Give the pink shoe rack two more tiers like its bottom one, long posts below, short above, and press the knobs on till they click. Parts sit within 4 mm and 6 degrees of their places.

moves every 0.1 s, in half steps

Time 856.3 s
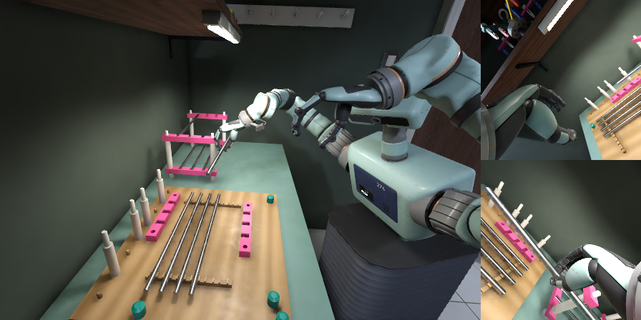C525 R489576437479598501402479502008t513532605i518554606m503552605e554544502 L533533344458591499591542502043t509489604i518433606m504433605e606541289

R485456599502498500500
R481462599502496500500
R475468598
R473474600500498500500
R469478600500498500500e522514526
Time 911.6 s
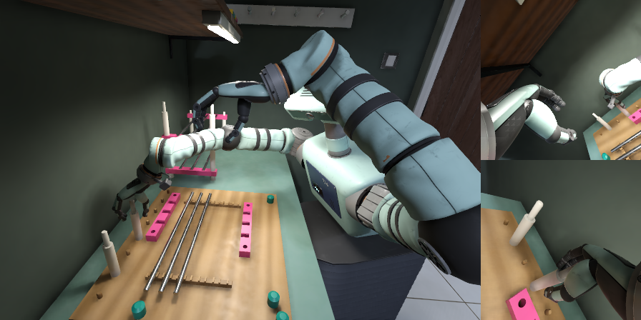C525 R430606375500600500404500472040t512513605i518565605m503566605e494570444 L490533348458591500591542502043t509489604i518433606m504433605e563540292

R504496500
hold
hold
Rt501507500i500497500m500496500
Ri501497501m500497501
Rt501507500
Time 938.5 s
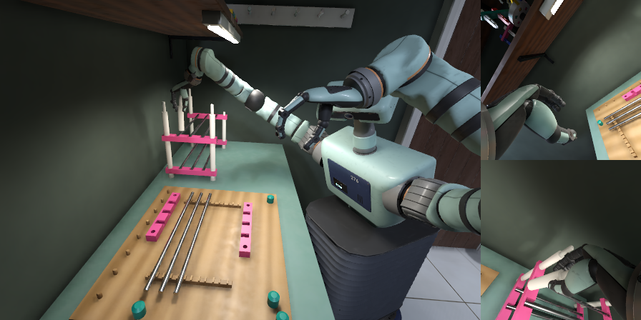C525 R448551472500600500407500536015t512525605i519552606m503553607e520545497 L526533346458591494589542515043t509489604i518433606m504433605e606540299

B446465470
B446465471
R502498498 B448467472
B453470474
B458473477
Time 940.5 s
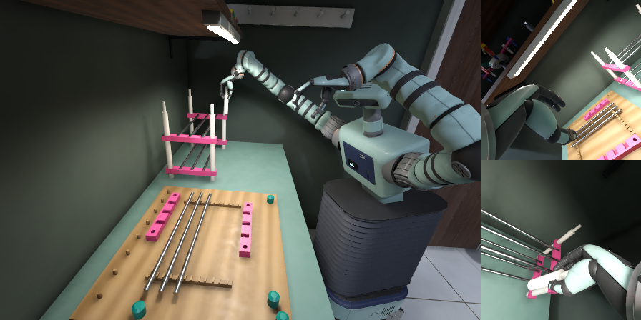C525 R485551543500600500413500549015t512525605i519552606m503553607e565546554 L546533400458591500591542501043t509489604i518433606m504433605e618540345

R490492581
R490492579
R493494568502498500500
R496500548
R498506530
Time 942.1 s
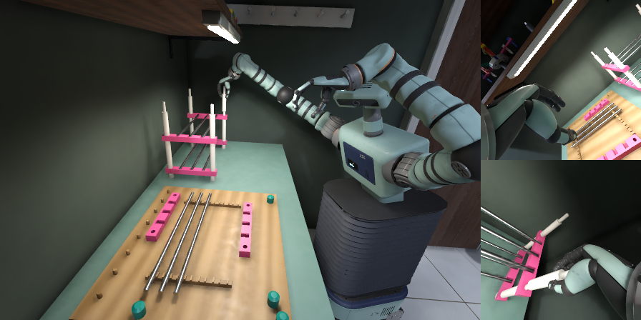C525 R482553561502599511412496548015t512525605i519552606m503553607e565548556 L546533400458591500591542501043t509489604i518433606m504433605e618540345

R504504498
R504504500
R504506498
R504510498
R504512500
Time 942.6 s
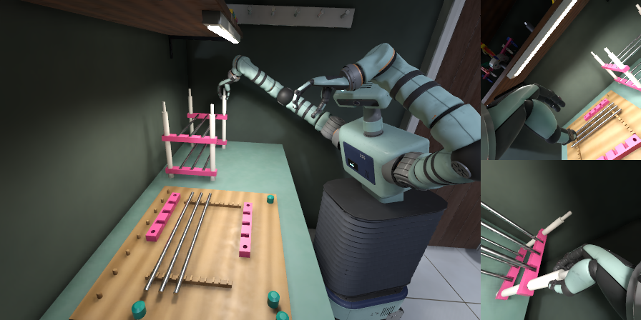C525 R482556561502599511412496548015t512525605i519552606m503553607e565549557 L546533400458591500591542501043t509489604i518433606m504433605e618540345

R504514500
R504510498
R502506498
hold
hold
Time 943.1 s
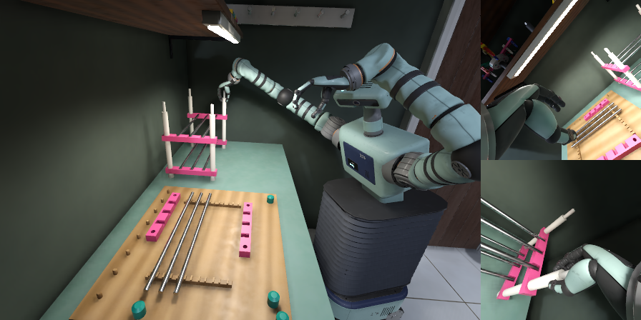C525 R482558561502599511412496548015t512525605i519552606m503553607e566551559 L546533400458591500591542501043t509489604i518433606m504433605e618540345

Rt498496500i500503500m500504500
Rt498491501m500503500
Ri499503500
Rt499491501i499503500m500503500
Rt499493500i499503500
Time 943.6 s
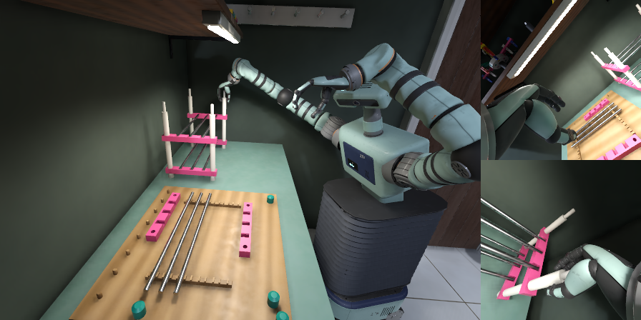C525 R481559561502599511412496548028t510516606i518556606m503557607e566551559 L545533400458591500591542501043t509489604i518433606m504433605e618540345

Rt499495499m500503499
Rt499496499i500503500m500503500
Rt499496499m500503500
Rt500498499i500503499m500503499
Ri500503499m500503499
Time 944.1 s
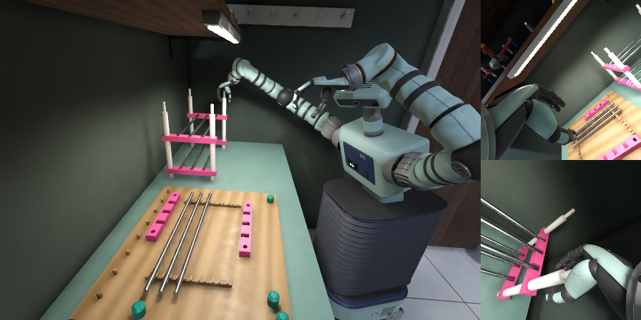C525 R482558561502599511412496548038t509510604i518560605m503561606e566551559 L546533400458591500591542501043t509489604i518433606m504433605e618540345

Rm500503499
Ri500505500m500503499
R504496496i500505500m500503499 L502500500t504497500i500502500m500503500
R497494486m500503499 L494518500498500500500t504496500m500501500
R488492473 L484538497494498500500t503492499i500505499m500502499
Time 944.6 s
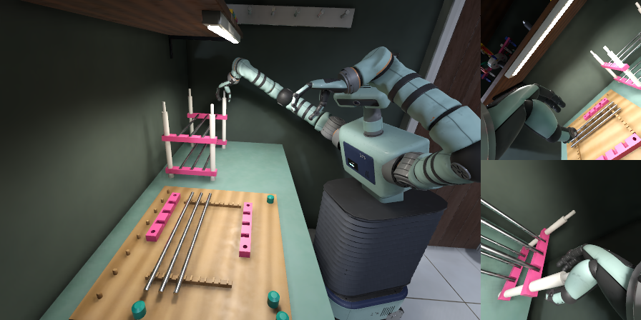C525 R481558559502599511412497548043t509510604i518566605m503565605e565551558 L544536400458591498591542501039t512487604i518435606m504435605e618541344

R477490454 L474558494490498497500t501499500i500501500m500501500
R476486440500498502500 L466574494486498495500t501496500i500503500m500502500
R501480426500492504500 L462584493482496495500t500502500i500499500m500501500
R532472418499484508500e513490513 L462588495478496494500t500501500
R554468420499478512500 L462588495474496494500
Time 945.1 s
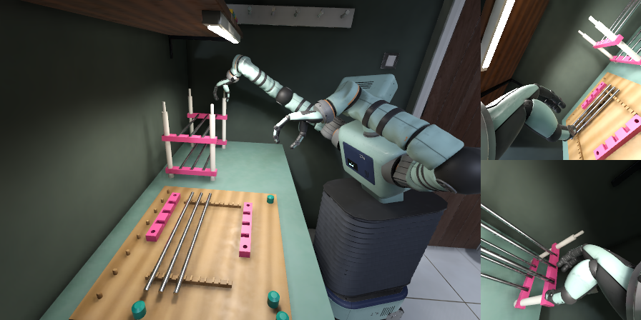C525 R481553540497599511409493540043t509510604i518566605m503566605e563548552 L534559398463591482593537497036t513485604i518436605m504436605e612547344

R568468425497474514500 L460590495475496492500
R570470427495470514500 L456592495475496492500
R567472429495468512500 L454592495475494492500
R567474433495468512500 L456590495474494494500
R565474437495468514500 L458590495474496494500e452532529
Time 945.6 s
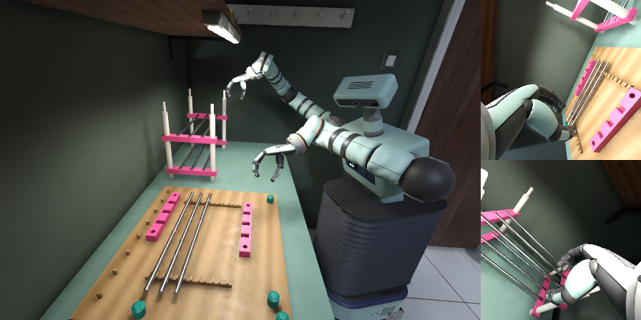C525 R498546521481598505403480514043t509510604i518566605m503566605e571547563 L521585395471586458596529494036t513485604i518436605m504436605e599555349

R565472437497468514500 L458590495476496494500
R565472437497468514500 L458588495478496494500
R565472433495466514500 L466578494484498497500
R565472431495468514500 L476564496490498497500
R565470429497470514500 L488546497494498498500
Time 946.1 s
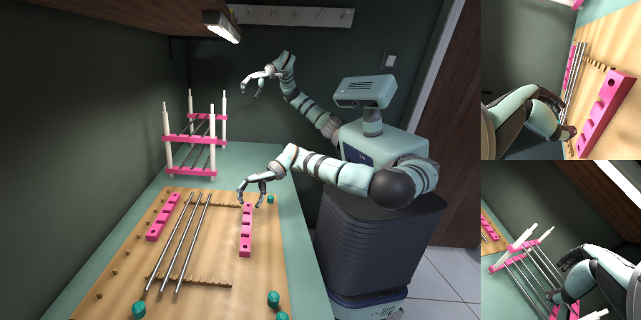C525 R515539502467594494407466486043t509510604i518566605m503566605e575547567 L512607394477580444597522493036t513485604i518436605m504436605e588565355

R566470427497470514500e501486492 L494530498496500500500
R561472430497474512500 L498514498
R555476438497480508500
R544480449498484506500 L504498500500500500500
R533484462498490504500
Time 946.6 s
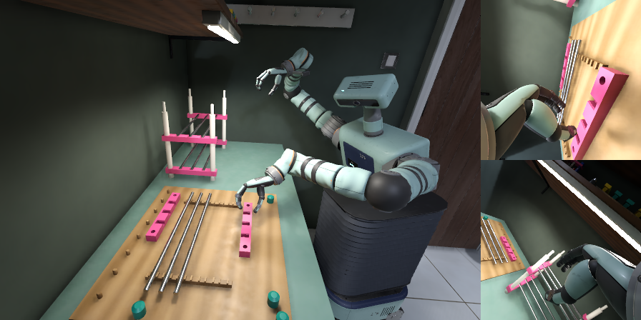C525 R529533486460591485415458469043t509510604i518566605m503566605e574543563 L511611393477579443597522492036t513485604i518436605m504436605e587567356

R518490479
R506496494500498500500
hold
hold
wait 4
L502496498
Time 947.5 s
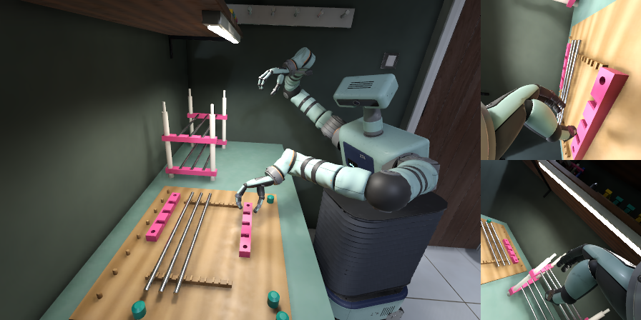C525 R530533484460591485415458468043t509510604i518566605m503566605e574542562 L511610393477579443597522492036t513485604i518436605m504436605e587567356

hold
R504496500
hold
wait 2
Le500482506
Le499462514
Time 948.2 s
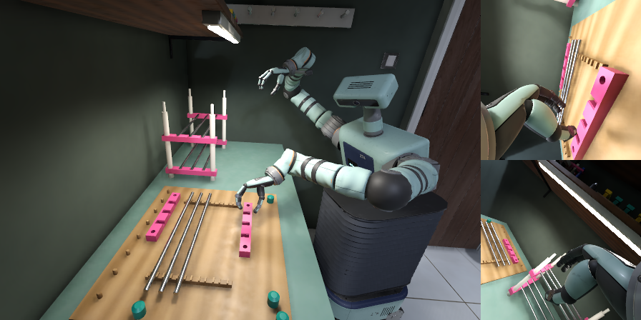C525 R530533484460591485415458468043t509510604i518566605m503566605e574542562 L511611393477579443597522492036t513485604i518436605m504436605e587565356

Le499458518
Le499460520
hold
hold
hold
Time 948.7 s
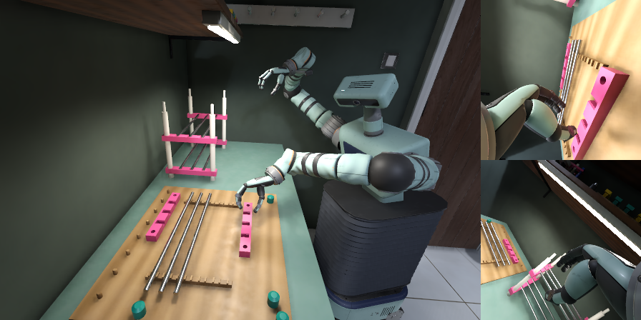C525 R530533484460591485415458468043t509510604i518566605m503566605e574541562 L511610393477579443597522492036t513485604i518436605m504436605e587557359

hold
R502496500
L502500500
L502512500
L502528502
L502540502e485522509
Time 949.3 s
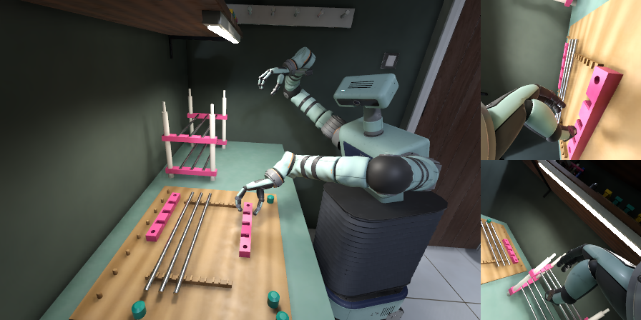C525 R530533484460591485415458468043t509510604i518566605m503566605e574542562 L511614393477579443597522492036t513485604i518436605m504436605e586559359

L502544500e485524509
L502536500498500502500e487520509
L502522500
L504510500
hold
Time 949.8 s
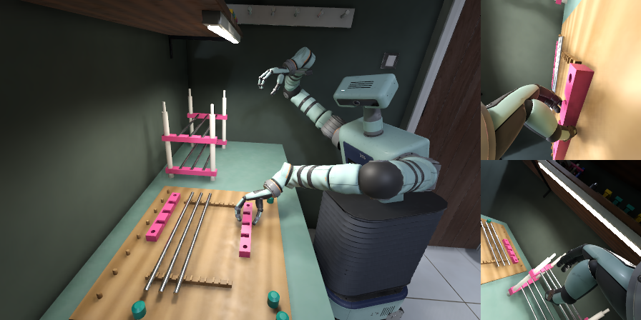C525 R530533484460591485415458468043t509510604i518566605m503566605e574542562 L511623393477578442597523492036t513485604i518436605m504436605e584563361

hold
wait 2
Lt501492501i500505501m500505502
Lt501490501i501505501
Lt501490500i501505501m499505501
Lt502488499i500505500m499505501
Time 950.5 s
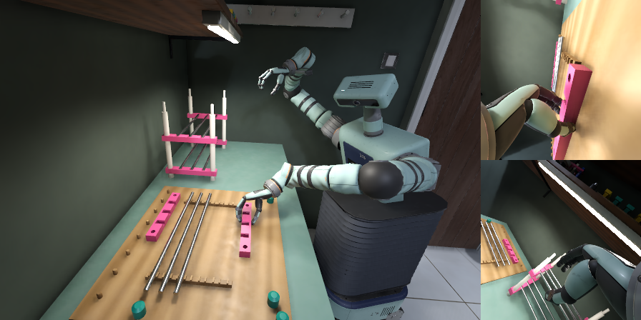C525 R530533484460591485415458468043t509510604i518566605m503566605e574542562 L511623393477578442597523492028t513480605i519440606m503438607e584563361

Lt502484497i500505500m499505501
Lt502484497i500505500
Lt502484497m500507500
Lt501484497i500505501m500508499
Lt501485497i500506500
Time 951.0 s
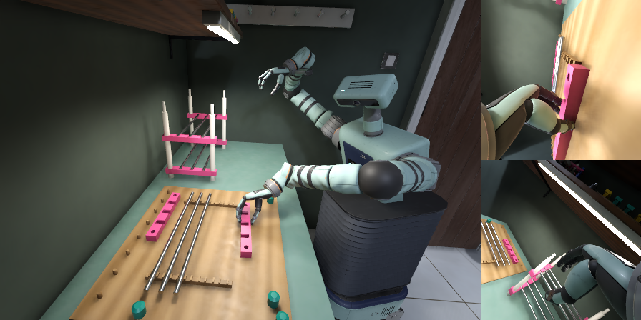C525 R530533484460591485415458468043t509510604i518566605m503566605e574542562 L511623393477578442597523492026t513476606i519438608m502437610e584563361

hold
hold
L502492498
L502480498
L502466500
L502456500
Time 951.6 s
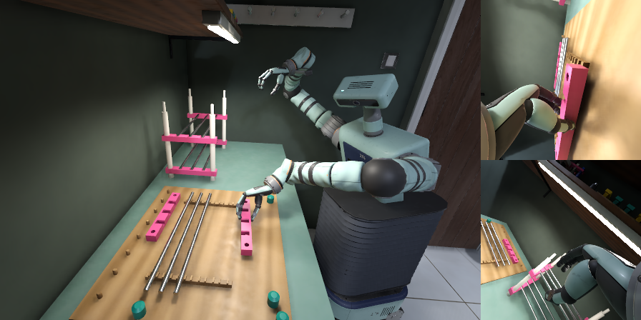C525 R530533484460591485415458468043t509510604i518566605m503566605e574542562 L511618393477578442597523492026t514477606i519438608m502438610e585561360

L502454500
L502460500
L502476500
hold
hold
hold
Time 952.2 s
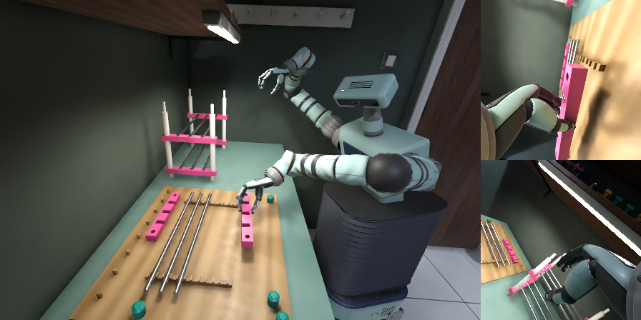C525 R530533484460591485415458468043t509510604i518566605m503566605e574542562 L511612393477578442597523492026t514477606i519438608m502438610e587558360

hold
L512476501500504500500
L520452501500510500500
L526434502500518500500
L532422500500526500500e547468467
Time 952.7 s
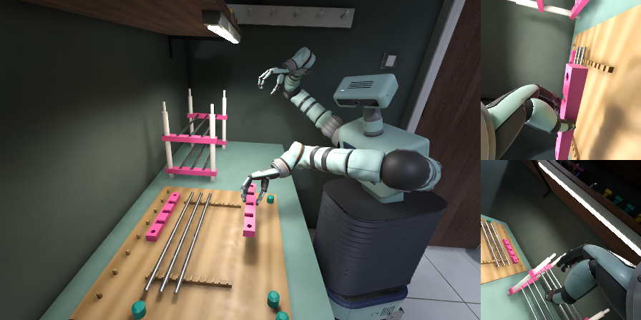C525 R530533484460591485415458468043t509510604i518566605m503566605e574542562 L515601394471578445596523482026t514477606i519438608m502438610e592554356

L534418501498530500500
L534416501498532500500
L534418501498534500500
L534420501498536500500
L532418500500536498500
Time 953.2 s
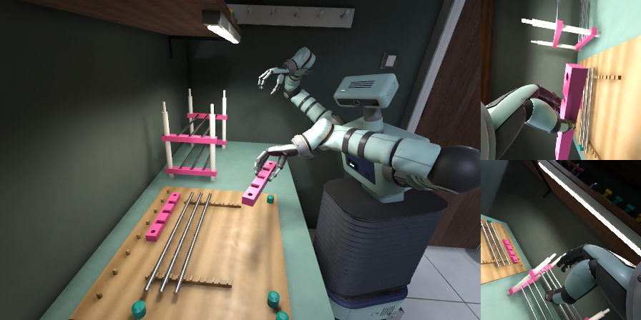C525 R530533484460591485415458468043t509510604i518566605m503566605e574542562 L523579395455578456585522452026t514477606i519438608m502438610e608547345

L532416500500534498500
L532416500500530500500
L532422502500526500500
L526436502498518500500
L518450501498510500500
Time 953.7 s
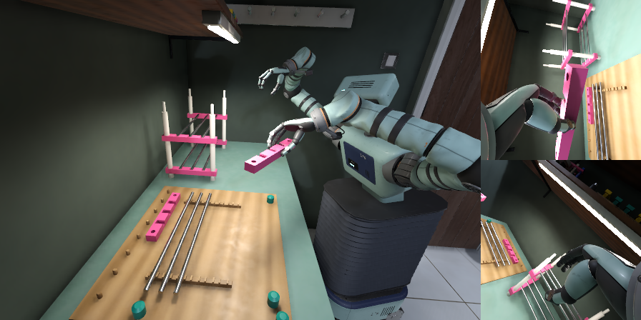C525 R530533484460591485415458468043t509510604i518566605m503566605e574542562 L531559395446577467571521433026t514477606i519438608m502438610e619545341

L510472501500506500500
hold
hold
hold
hold
B503502497
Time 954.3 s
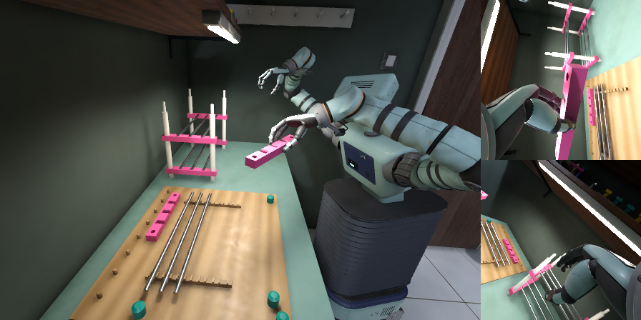C525 R530533484460591485415458468043t509510604i518566605m503566605e574542562 L531557395445577469570521431026t514477606i519438608m502438610e620545341

B513506488
B526511475
B538517464
B547520457
B552522453
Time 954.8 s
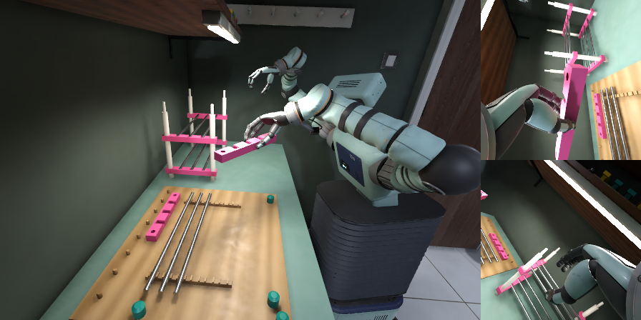C525 R517533489459591489412458477043t509510604i518566605m503566605e569542562 L509558401442578474562521425026t514477606i519438608m502438610e592545337

B552522453
B546520457
B538516465
B527511475
B513506488
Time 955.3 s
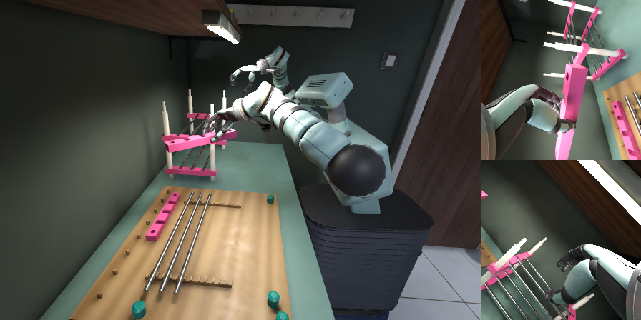C525 R501533497458591495410458489043t509510604i518566605m503566605e564541562 L481558410439578483551521417026t514477606i519438608m502438610e553544337

hold
hold
hold
hold
hold
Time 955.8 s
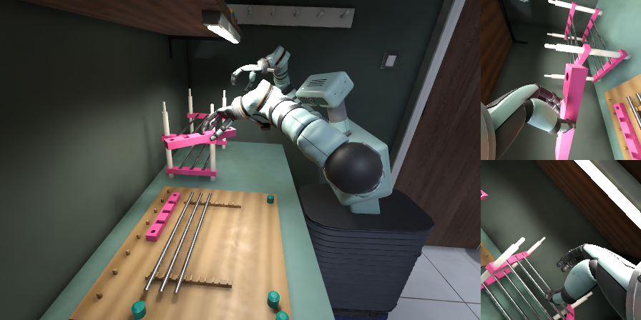C525 R501533498458591495410457490043t509510604i518566605m503566605e563541562 L480557412439577484550522416026t514477606i519438608m502438610e552544337

hold
hold
hold
hold
L495484516500504500500
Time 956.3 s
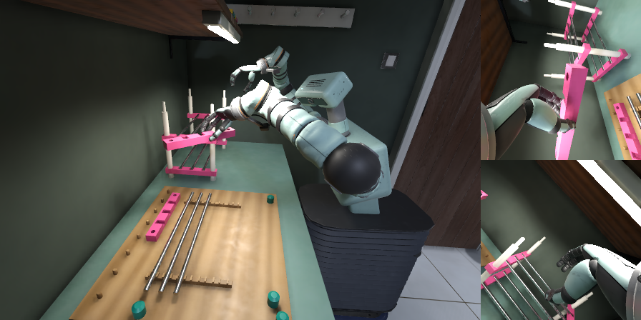C525 R501533498458591495410457490043t509510604i518566605m503566605e563541562 L479557412439577484550521416026t514477606i519438608m502438610e552544337

L490470531500508500500
L487452543500514500500
L484438549500520502500
L482434557498526502500
L479436563498530502500
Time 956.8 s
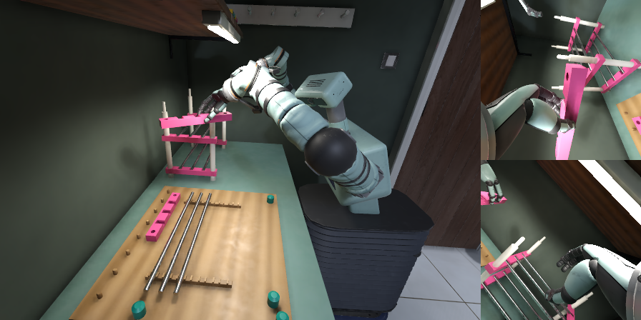C525 R501533498458591495410458490043t509510604i518566605m503566605e563541562 L474545424437578493536520409026t514477606i519438608m502438610e544540347

L475452572500532502500
L472474578500532502500
L470494584500534502500
L470502586500534502500e452514579
L468500586500530502500
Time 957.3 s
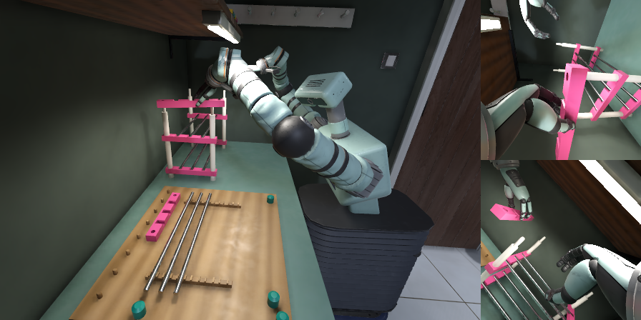C525 R501533498458591495410458490043t509510604i518566605m503566605e563541562 L466539447438578512505519402026t514477606i519438608m502438610e531540366

L470490584500528502500
L475486572500522502500
L480486559500516502500
L489494539500510502500
L494502522500506502500
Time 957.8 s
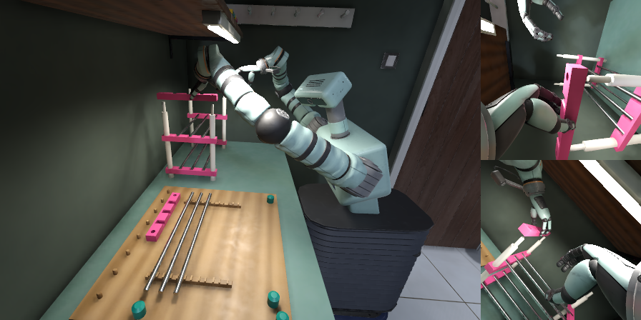C525 R501533499458591495410458490043t509510604i518566605m503566605e563541562 L458537466442578523486519403026t514477606i519438608m502438610e525542390

L497502508
hold
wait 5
L504496496
hold
hold
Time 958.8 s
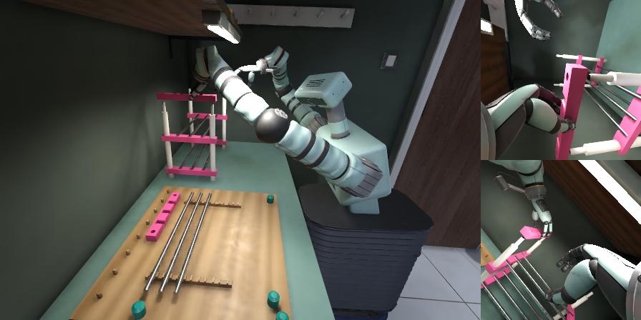C525 R501533498458591495410458490043t509510604i518566605m503566605e563541562 L458538467442578524485518403026t514477606i519438608m502438610e524543392

L504498496
hold
hold
hold
L504502498
L504508498502500502500
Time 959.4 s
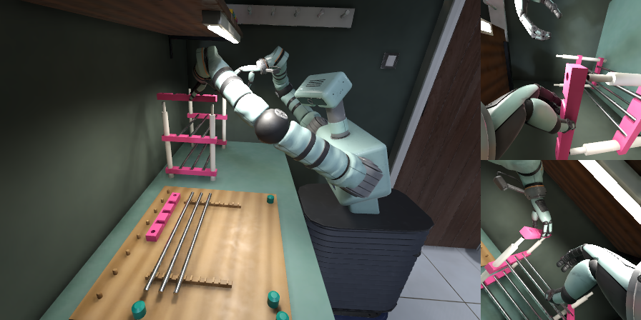C525 R501533498458591495410458490043t509510604i518566605m503566605e563541562 L458539467441578524485519403026t514477606i519438608m502438610e524543391

L504508496
L504506496
L504506498
L504508498
L504508498
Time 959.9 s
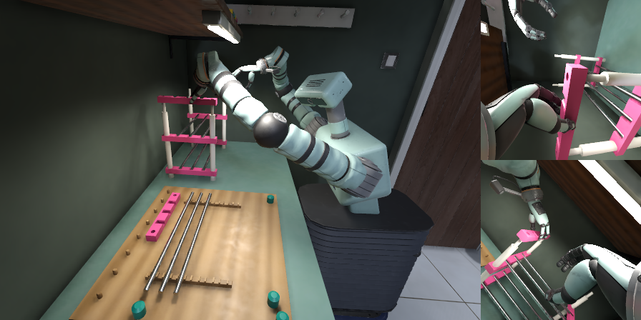C525 R501533498458591495410458490043t509510604i518566605m503566605e563541562 L458542467441577524485519403026t514477606i519438608m502438610e523545388

L502506496
L502502496
hold
hold
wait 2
L504508498
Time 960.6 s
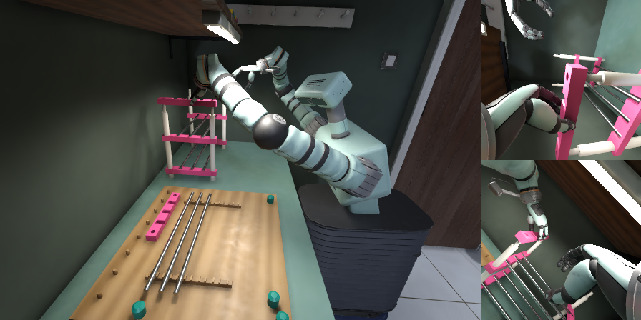C525 R501533498458591495410458490043t509510604i518566605m503566605e563541562 L458543467441577524485519403026t514477606i519438608m502438610e523545388

L504518498
L502526498e495514490
L502532496e493514487
L504524496
L504512498
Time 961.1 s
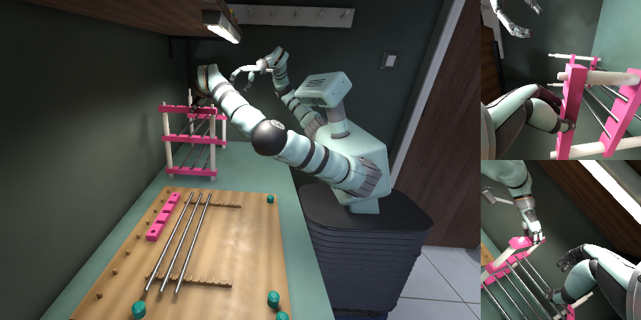C525 R501533498458591495410458490043t509510604i518566605m503566605e563541562 L458550467441577524485519403026t514477606i519438608m502438610e522548383

L504504498500502500500
hold
hold
Lt499507500i498495500m502495499
Lt499512500i497495499m503495499
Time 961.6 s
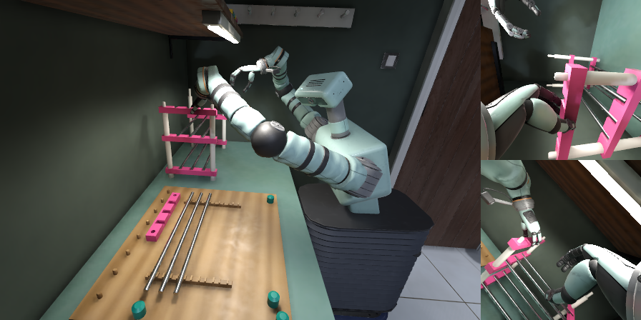C525 R501533498458591495410458490043t509510604i518566605m503566605e563541562 L458551467441577525484519403027t514477606i519437608m502437609e522549383

Lt500513500i496495499m504495499
Lt500512499i498495499m502495498
Lt499507498i501496499m499498498
Lt499501498i502499499m498501498
Lt499498499i502501499m499504498
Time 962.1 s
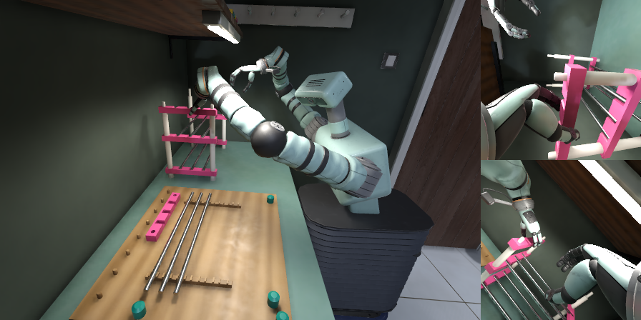C525 R501533498458591495410458490043t509510604i518566605m503566605e563541562 L458551467441577525484519403047t513491605i516431607m504431607e522549383

Li501503500
Li500504499
Lt500499500m500501500
hold
hold
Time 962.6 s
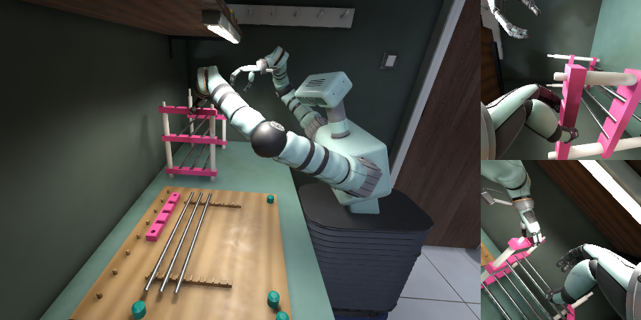C525 R501533498458591495410458490043t509510604i518566605m503566605e563541562 L458551467441577525484519403041t513489605i517436605m504435605e522549383

L502480498
L504464496500498500500
L513454487502492498500
L522448474506484496500
L529460456511476493500
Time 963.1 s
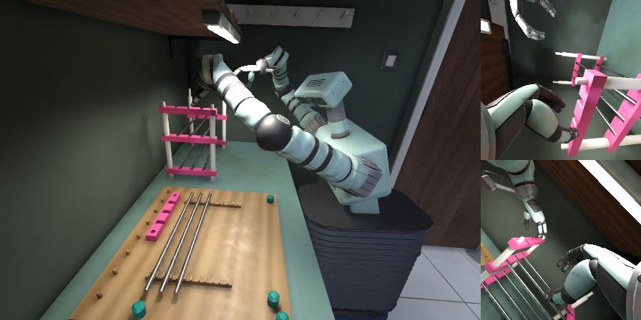C525 R501533498458591495410458490043t509510604i518566605m503566605e563541562 L461541463441578522493522403040t513489605i517436605m504435606e524544382

L536476445515472489500
L536486445517470489500e531480428
L534490448517468489500
L534492452515468487500
L531492456515468487500
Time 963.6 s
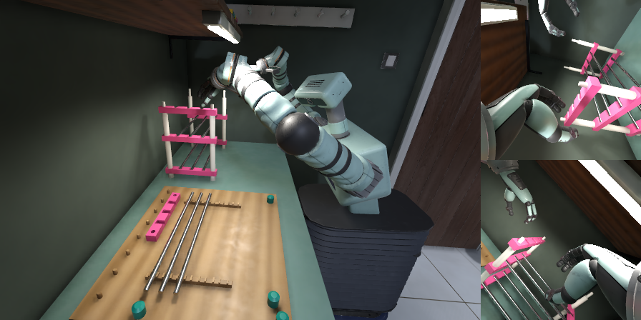C525 R501533498458591495410458490043t509510604i518566605m503566605e563542562 L469539450443580517522535409040t513489605i517436605m504435606e534538363

L529492458515468487500
L529492458515468487500
L529492458515468487500
L529492458515468489500
L529492458515468489500
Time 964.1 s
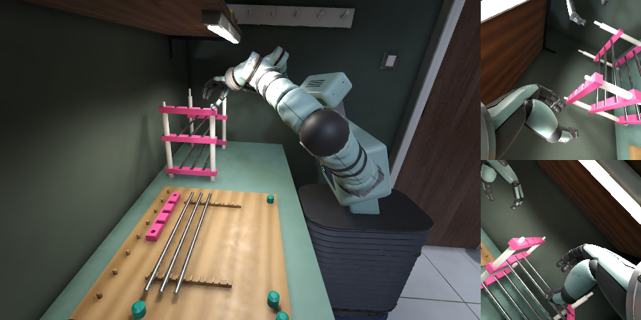C525 R501533498458591495410458490043t509510604i518566605m503566605e563542562 L478538437448584512555544429040t513489605i517436605m504435606e544534353

L529490460515468487500
L529488458515468487500
L529490456515466487500e511506481
L531488454515466487500e507512480
L532488450515468489500e512510479
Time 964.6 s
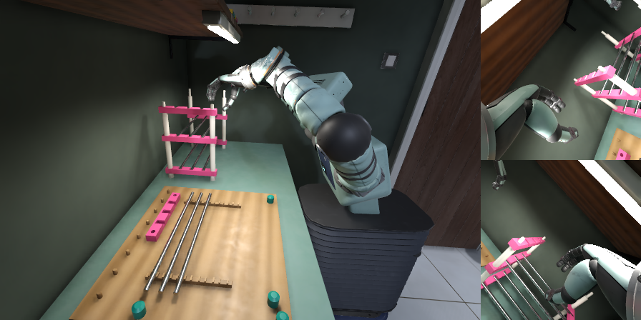C525 R501533498458591495410458490043t509510604i518566605m503566605e563542562 L486536425454588510578546457040t513489605i517436605m504435606e550534346

L534486450513472489500e514508479
L534486452513474489500e513508481
L531486456509478493500e511510483
L525488464506484494500
L516492479
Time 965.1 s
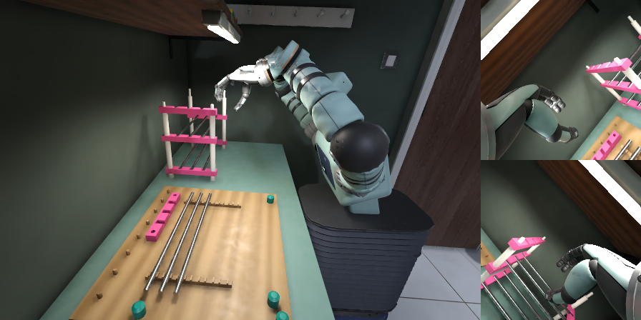C525 R501533498458591495410458490043t509510604i518566605m503566605e563542562 L494533413458590510588543478040t513489605i517436605m504435606e555536341

hold
hold
hold
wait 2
L502498502
hold
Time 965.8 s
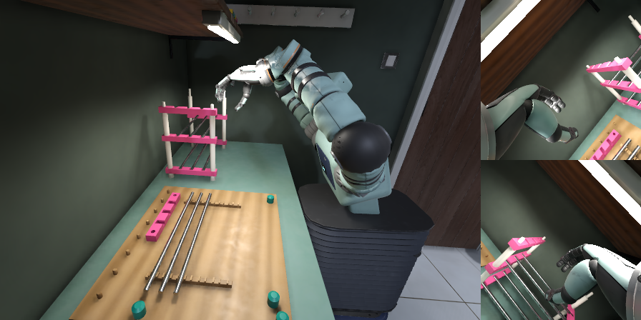C525 R501533498458591495410458490043t509510604i518566605m503566605e563542562 L494533413459590510588543478040t513489605i517436605m504435606e555536340

hold
L502496500
hold
B500501500
B500509500
B499523500
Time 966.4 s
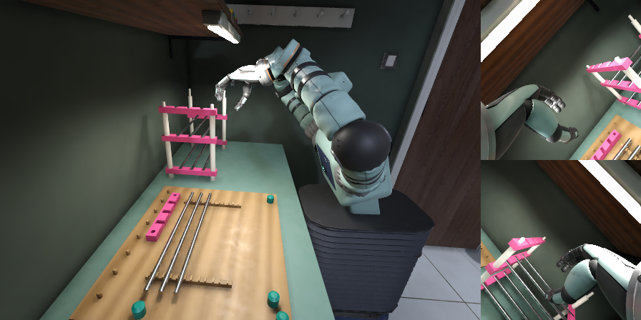C525 R501533497458591495410457491043t509510604i518566605m503566605e563542561 L494533412459590509588543478040t513489605i517436605m504435606e555536339

B498538499
B498548499
B498552499
B498550499
B499542499
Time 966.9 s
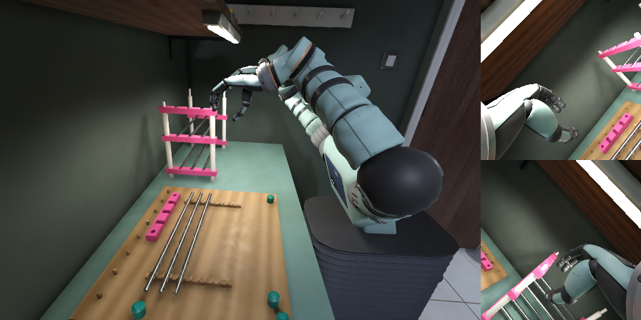C525 R500533470458591496410458490043t509510604i518566605m503566605e563542536 L493533386459590511588543478040t513489605i517436605m504435606e554536314

B499528500
B500512500
hold
hold
hold
